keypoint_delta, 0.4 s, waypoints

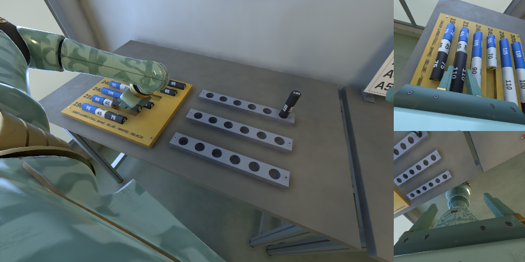R 272 117 112, 0 100 0, 79 0 -61, 110. L -256 410 454, -66 70 28, 40 0 92, 29. Base. Head 38 52. Camera 471, 0 79 62, 100 0 0

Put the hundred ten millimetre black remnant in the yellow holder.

R500500500 L483519506488501474511501527 B500500500 E500500
